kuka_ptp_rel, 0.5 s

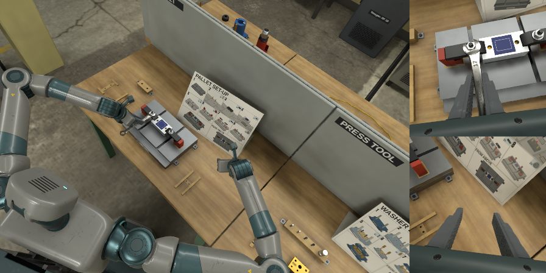R joints 87 83 -76 123 -93 69 17, 555 -414 183, 48 22 -85, 42 -91 0, 60. L joints 102 34 -104 119 -113 63 66, 627 70 120, 44 -23 -87, -45 -89 1, 17. Torso joints 685. Base. Camera 25 -387 1239, 50 9 -86, 34 -93 10

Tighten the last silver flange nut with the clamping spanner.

R: PTP_REL {A1 -0.01, A2 0.02, A3 0.00, A4 -0.04, A5 0.03, A6 -0.02, A7 -0.05}
L: PTP_REL {A1 -0.64, A2 4.72, A3 0.22, A4 -5.48, A5 11.55, A6 -8.12, A7 -29.29}
L: GRIP(0.0)
